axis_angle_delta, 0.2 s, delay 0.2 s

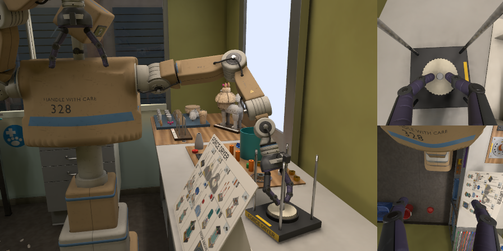R 282 46 522, 0 0 -100, 0 100 0, 126, tips 0 -74 146, 0 74 147. L 385 639 81, 43 11 -90, 27 -96 1, 20, tips 0 18 146, 0 -19 146. Base. Camera 1251 202 576, -95 16 -26, 17 99 -2

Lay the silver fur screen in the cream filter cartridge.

right position: -0.1 -0.1 0.0; rotation: 0.59 -0.80 -0.13 0.1
left position: -0.2 0.0 9.6; gripper: 4.4; thumb: 0.0 1.2 0.0; index: 0.0 -1.1 0.0
base: 0.0 0.0 0.0
